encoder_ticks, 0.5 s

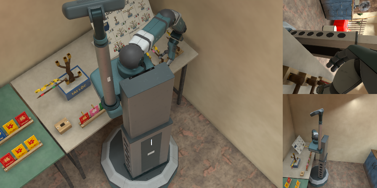R joints 59 96 56 84 121, 263 -295 99, 19 68 -71, -96 27 1, 48, tips 15 15 124, 21 78 125, 4 78 126. Torso joints 880. Base. Camera -897 436 2172, 43 -22 -88, -46 -89 -1
2717,3138,2687,3004,3428,48,15,15,124,21,78,125,4,78,126,880,0,0,2048

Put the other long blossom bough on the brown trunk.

2717,3137,2689,3003,3427,48,15,16,124,21,79,126,4,77,126,880,6,0,2049
